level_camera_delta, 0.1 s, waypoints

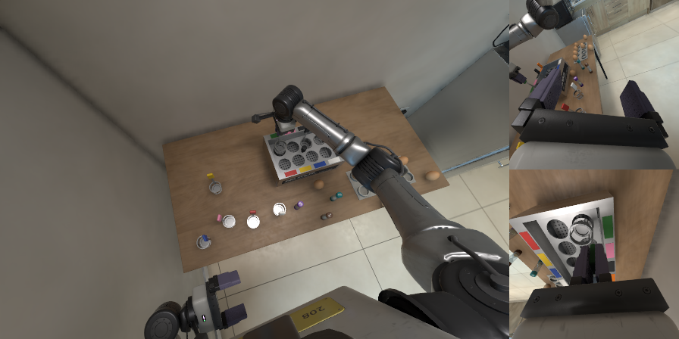R 103 693 416, 0 100 0, -29 0 96, 8. L -43 590 -123, 94 18 28, 15 54 -83, 94. Base. Camera 901, 0 94 34, 100 0 0

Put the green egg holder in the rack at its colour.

R500499500500499500492 L500501501500500500500 B500500500
